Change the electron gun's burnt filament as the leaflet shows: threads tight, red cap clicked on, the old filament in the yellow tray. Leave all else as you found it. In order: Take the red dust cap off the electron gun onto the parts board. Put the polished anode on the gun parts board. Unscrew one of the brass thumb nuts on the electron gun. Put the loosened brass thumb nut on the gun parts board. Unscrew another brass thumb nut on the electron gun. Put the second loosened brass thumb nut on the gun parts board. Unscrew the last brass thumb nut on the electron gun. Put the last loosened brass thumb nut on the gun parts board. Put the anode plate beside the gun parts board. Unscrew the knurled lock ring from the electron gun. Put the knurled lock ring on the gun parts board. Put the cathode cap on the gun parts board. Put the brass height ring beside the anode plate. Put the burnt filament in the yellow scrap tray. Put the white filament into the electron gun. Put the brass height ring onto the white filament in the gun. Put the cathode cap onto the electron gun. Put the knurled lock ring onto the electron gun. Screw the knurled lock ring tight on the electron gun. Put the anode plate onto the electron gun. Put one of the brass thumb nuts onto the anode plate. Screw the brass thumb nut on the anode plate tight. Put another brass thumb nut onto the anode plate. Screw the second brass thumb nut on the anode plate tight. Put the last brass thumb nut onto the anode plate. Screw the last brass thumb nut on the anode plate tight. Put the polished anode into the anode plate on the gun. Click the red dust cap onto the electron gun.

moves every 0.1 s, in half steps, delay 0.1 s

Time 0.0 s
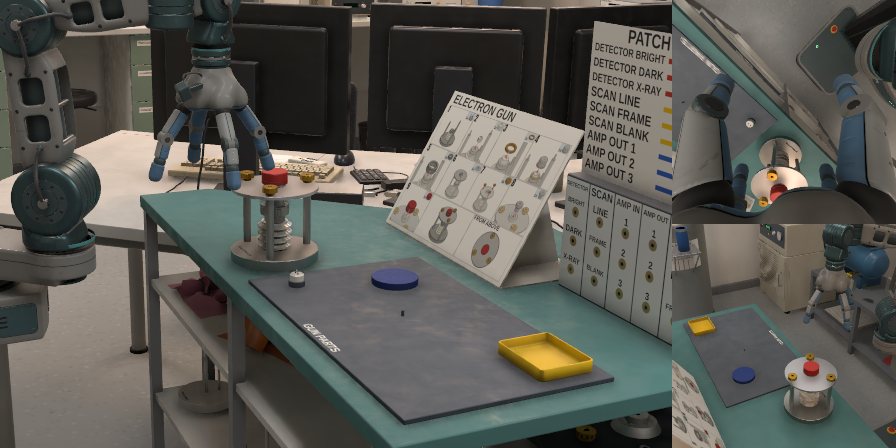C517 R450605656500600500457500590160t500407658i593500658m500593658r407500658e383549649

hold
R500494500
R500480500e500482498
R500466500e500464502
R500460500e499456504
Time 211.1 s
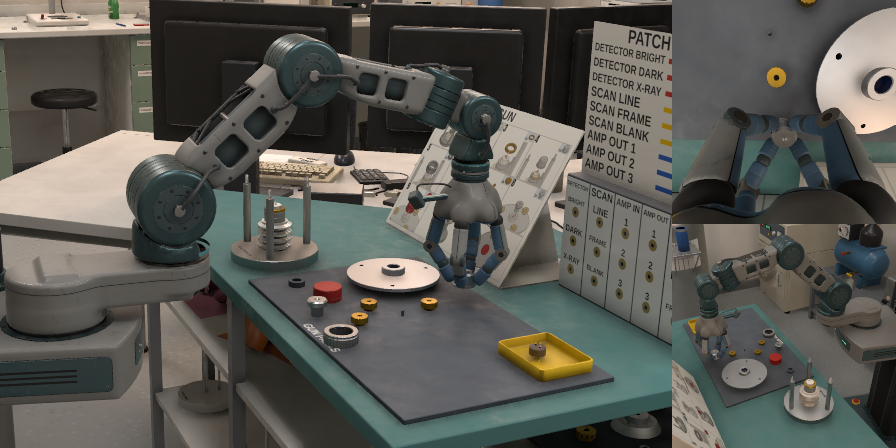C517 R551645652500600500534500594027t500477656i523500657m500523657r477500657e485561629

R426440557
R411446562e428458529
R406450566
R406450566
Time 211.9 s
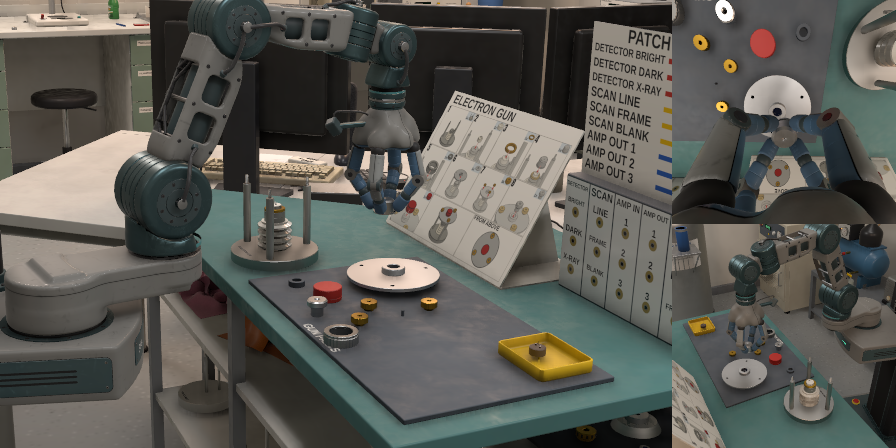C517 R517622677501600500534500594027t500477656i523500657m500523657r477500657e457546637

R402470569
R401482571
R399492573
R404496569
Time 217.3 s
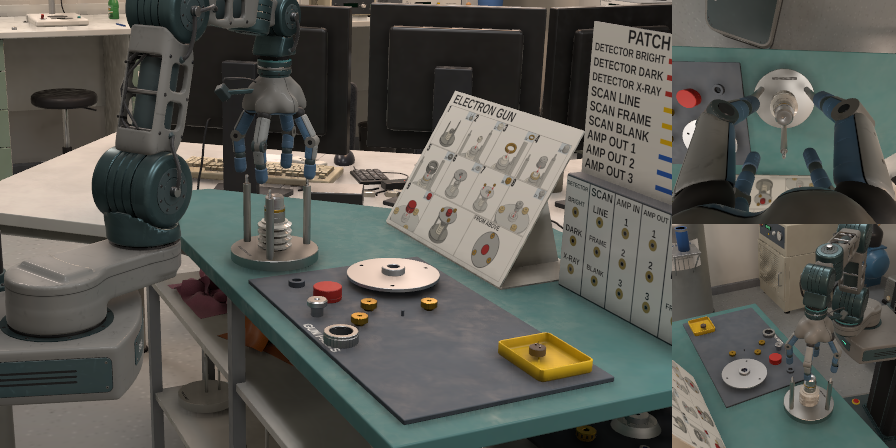C517 R472616709500600500534500594111t500434663i579500662m500564663r421500661e435543647

Ri514500491r486500490
Ri511500491r489500491
Rt500499500i509500493r491500492
R501500492500498500500t500512500i508500494m500489499
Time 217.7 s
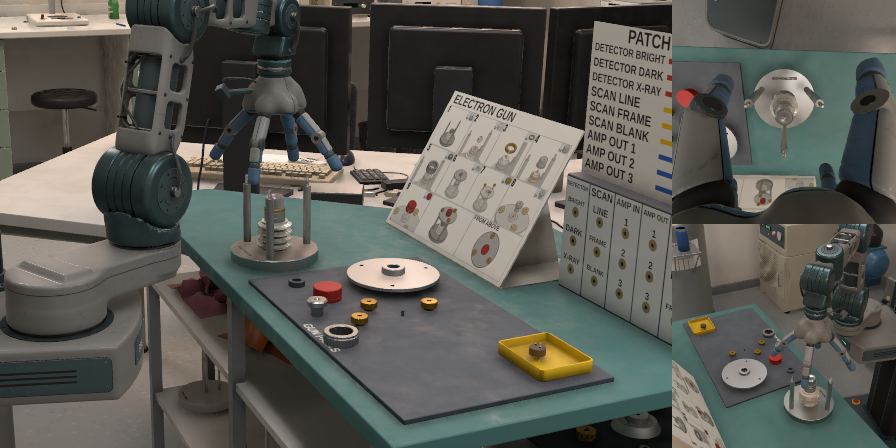C517 R472616709500600500534500594160t500406657i616500644m500593658r383500644e435543647

R506500479500494500500t500513500
R513498460500492500500t500511500m500489500
R518498440500490500500t500511500m500490500
R523500419500490500500t500512500m500488500
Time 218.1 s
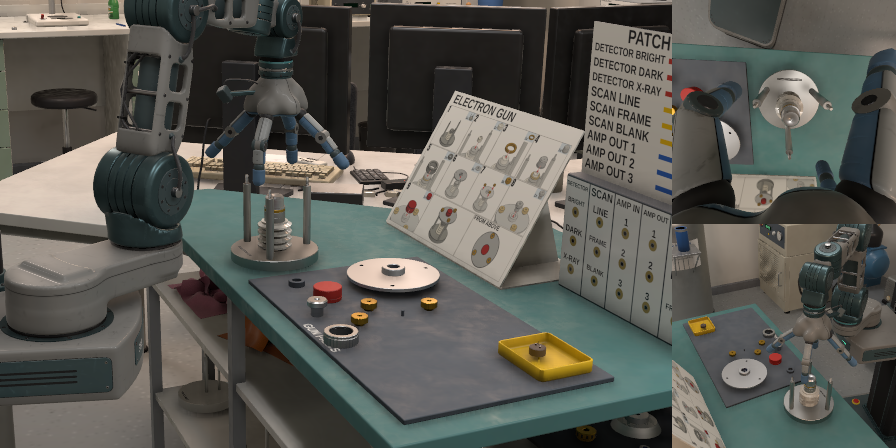C517 R473616705500600500530500595145t500419657i624500638m500582658r376500638e435542644

R528500401500490500500t500511500m500489500
R533498388500492500500t500511500m500489500
R534498382498492502500t500512500m500489500e483496432
R534500378498490502500t500511500m500489500
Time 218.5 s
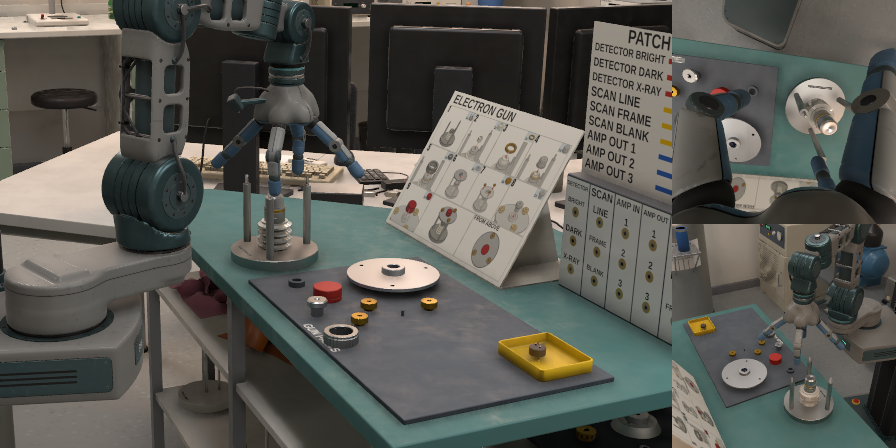C517 R479616685500600501523499597120t500432658i624500638m500570658r376500638e433541629

R534504378498490500500t500511500m500489500
R534512378498492500500t500512500m500489500
R534524382498492500500t500512500m500488500
R533538386498492500500t500512500m500488500
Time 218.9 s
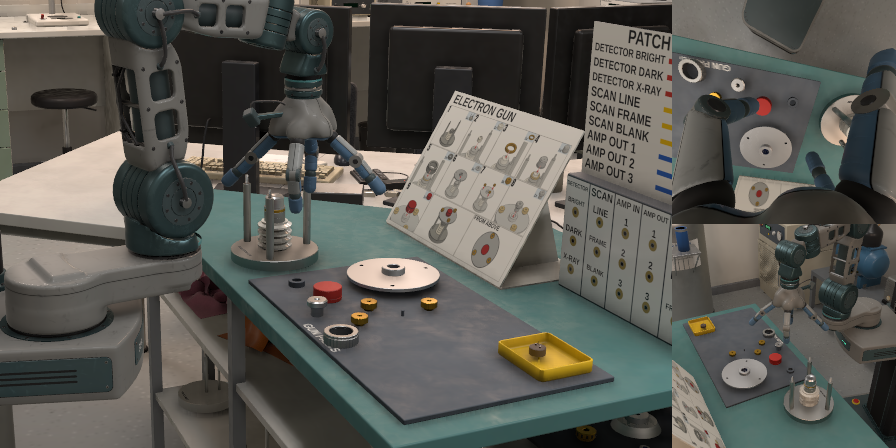C517 R486617659500600501516499599093t500446658i624500638m500558658r376500638e430541615

R532548390498492500500t500511500m500488500
R532554392498490500500t500506500m500488500
R532556392498490500500t500504500m500494500
R530554393498492500500m500498499
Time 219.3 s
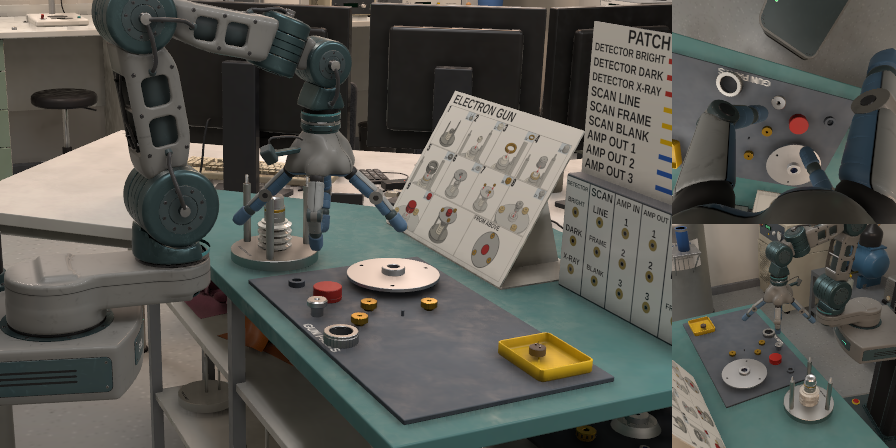C517 R493627636500600501509499600065t500460658i624500638m500544658r376500638e430541607

R529552399498492500500t500505499i499500501m500494498r501500501
R524546413498492500500t500501500i500500499m500498500r500500501
R520536428500492500500t500499500i500500499
R514524452500494498500t500498500i501500499
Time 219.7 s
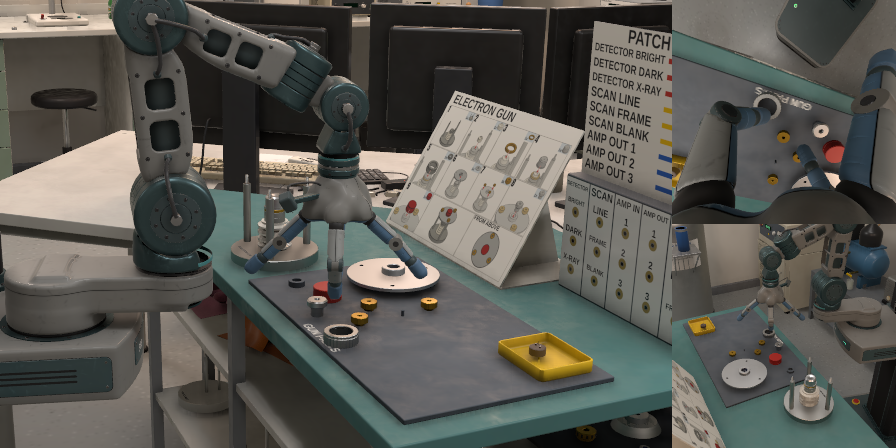C517 R499638615499600500503500600056t500463657i623500639m500538657r376500638e437541601

R508510479498496498500
hold
hold
hold
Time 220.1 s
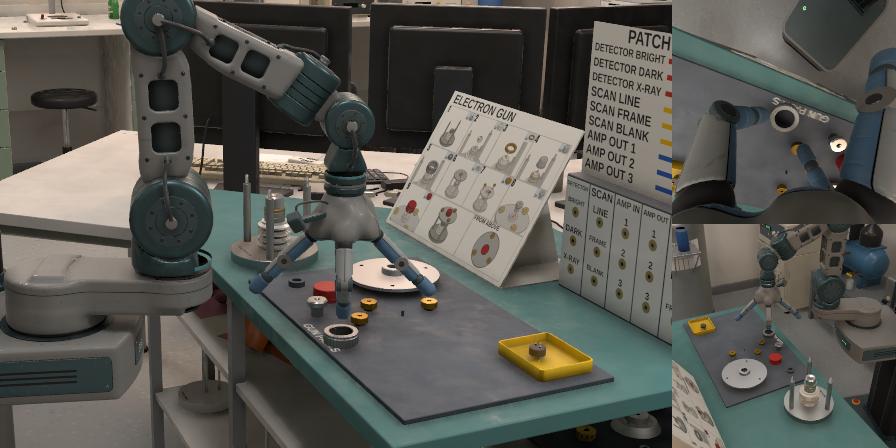C517 R501641608500600500499500600059t500461657i625500637m500539658r376500638e439540599

R498522500
R498544500
R500554500
R500550500
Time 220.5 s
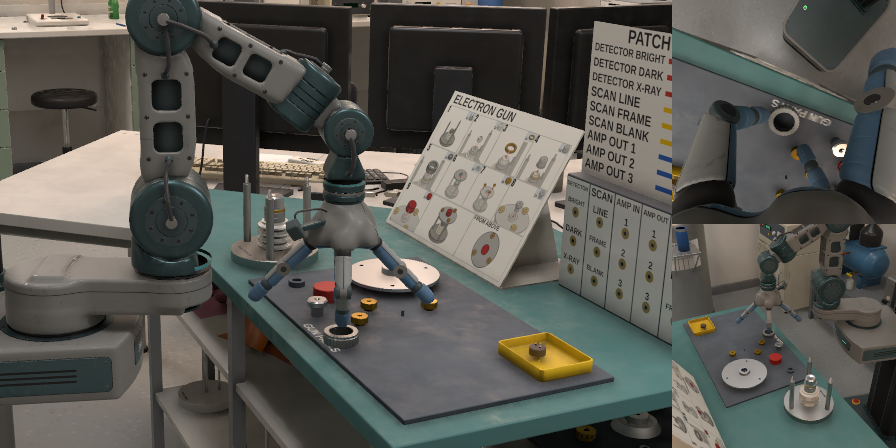C517 R501646608500600500499500600059t500461657i624500638m500539658r376500638e442540600

R498538500
R500522500
R500510500
R500502500
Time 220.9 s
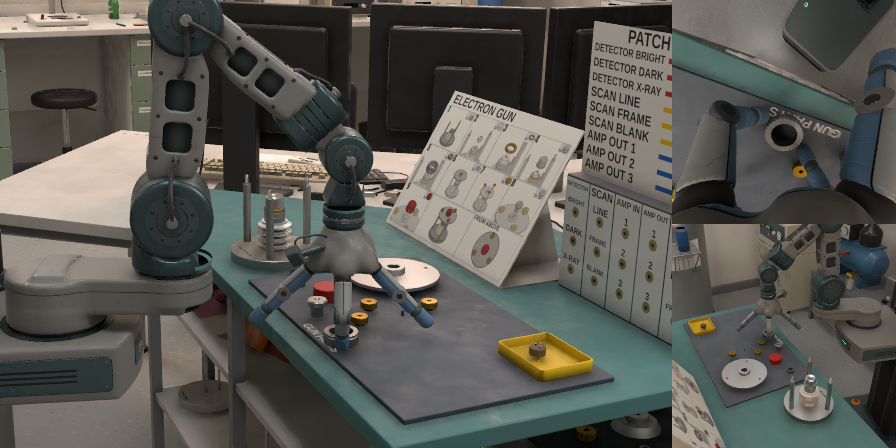C517 R501654608500600500499500600059t500461657i624500638m500539658r376500638e448541601

hold
hold
Rt500511500m500488500
Rt500512500
Rt500501500m500496499
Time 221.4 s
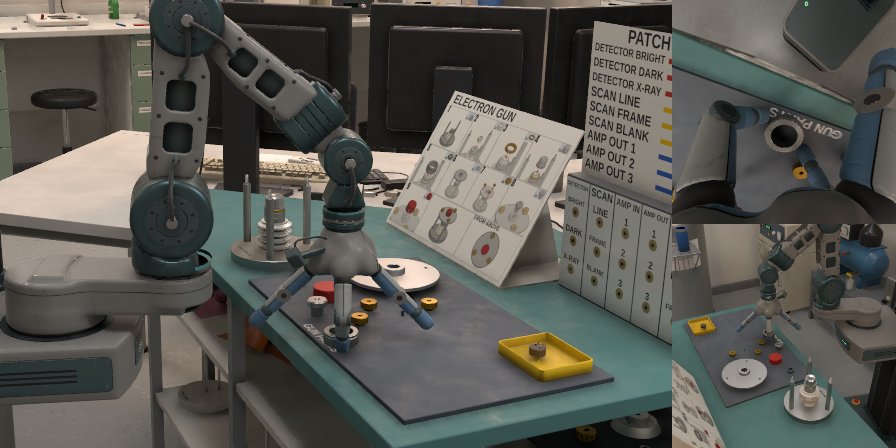C517 R501654608500600500499500600056t500463657i624500638m500538658r376500638e448541601

Rt500505497i497500503m500490495r501500501
Rt500511494i493500506m500480491r505500504
Rt500516493m500475489r507500506
Ri493500506m500477490r507500506
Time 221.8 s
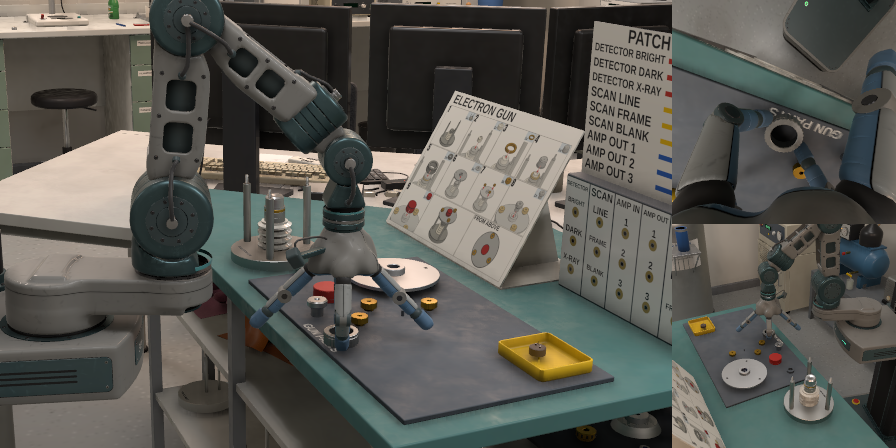C517 R501654608500600500499500600045t500467657i622500640m500532657r377500639e448541601

R500494500i493500505r507500505
R500488500t500514495i493500505r507500505
R500472500i493500505r507500505
R500454500i493500505r507500505
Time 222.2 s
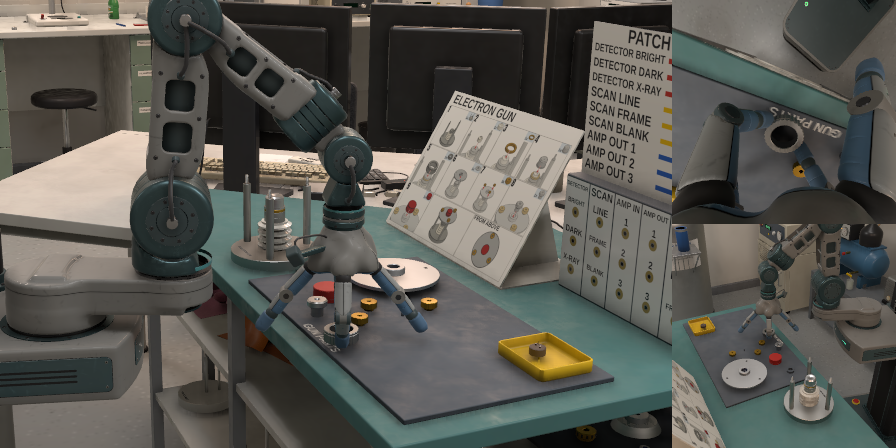C517 R501653608500600500499500600044t500468656i614500647m500532657r386500647e447541600

R496438513500502500500i493500505r507500505
R490430539500508500500i493500504r507500504
R480430570500512500500i496500502r504500502e451502524
R474436595500512502500e458504532
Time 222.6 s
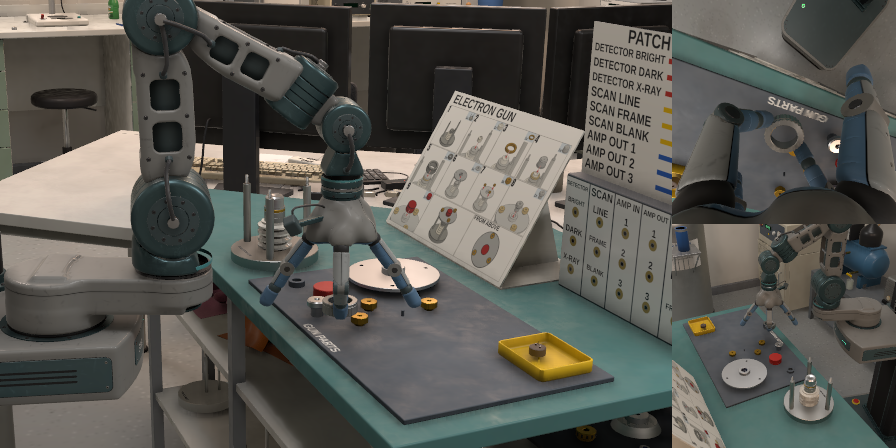C517 R500641612501600500502500600044t500468656i606500652m500532657r394500652e438541600

R470440611500512502500i497500501r503500502e468504533
R467440614502512502500i496500502r504500502
R467440616502512500500
R467442616500512500500i495500502r501500500
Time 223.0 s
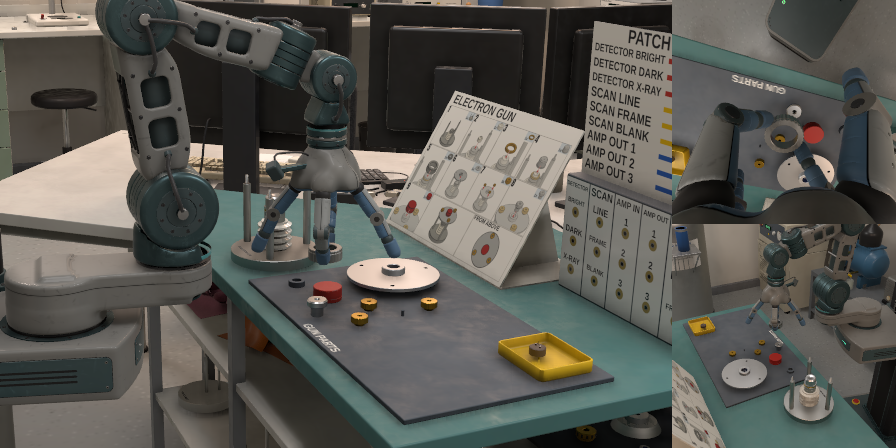C517 R494628633500600500511500599044t500468656i602500654m500532657r398500654e430541607

R466450618500512502500r502500501
R466462622502512502500
R465476624502512500500r503500501
R465490626502512500500
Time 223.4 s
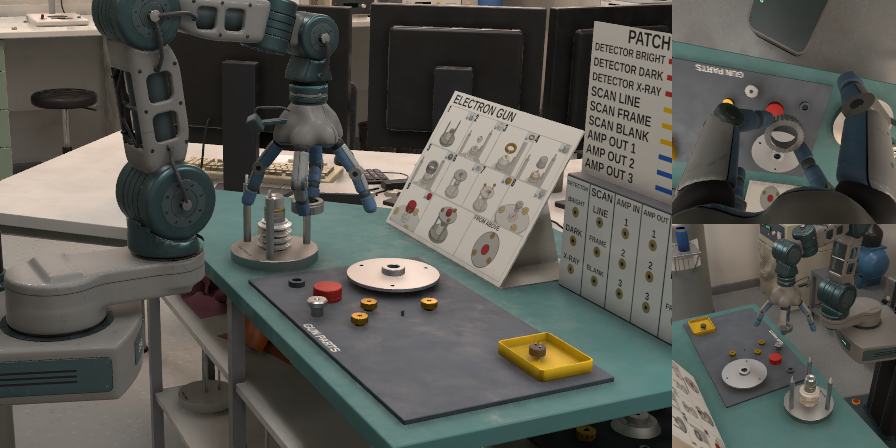C517 R487617658500600499521501598044t500468656i597500656m500532657r400500655e430541615

R465498628502512500500
R465500628502512500500
R464500622502512500500
R467500614502512500500
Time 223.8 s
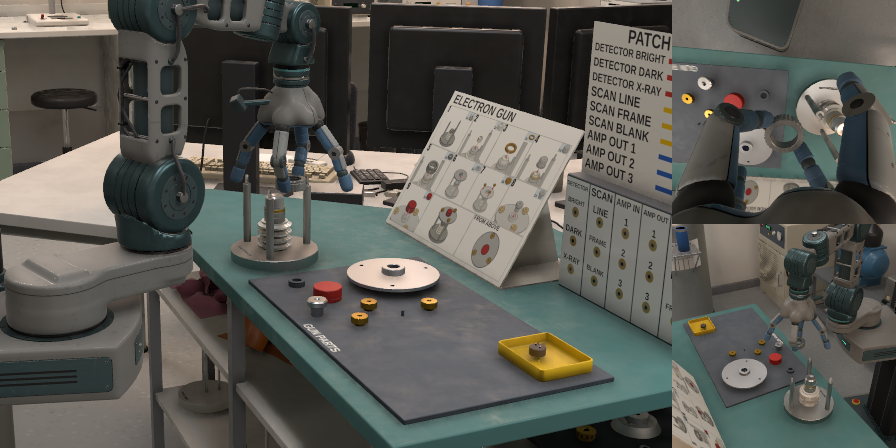C517 R479616685500600499530501595044t500468656i597500656m500532657r403500656e433541630

R474500597502512500500
R479500578502512500500
R485500552502510498500
R494500523
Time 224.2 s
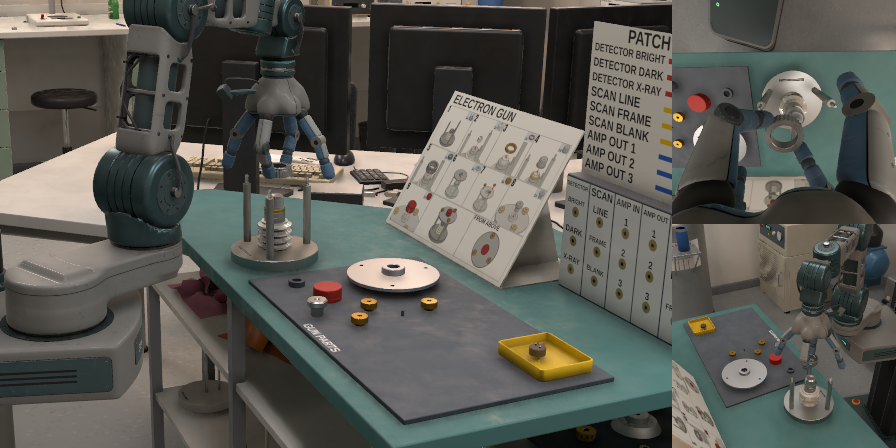C517 R473616706500600499538501592044t500468656i597500656m500532657r403500656e435542645

hold
hold
hold
R500518500
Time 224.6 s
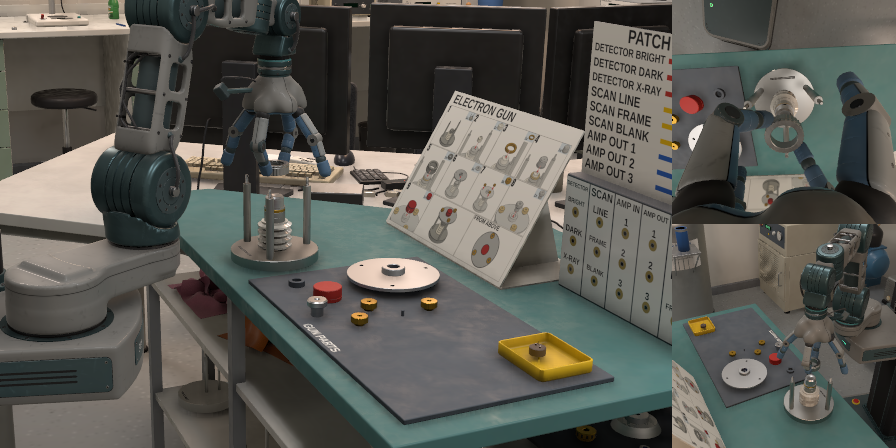C517 R472616709500600500540500591044t500468656i597500656m500532657r403500656e435543647

R500540500
R500554500
R500554498
R500544498
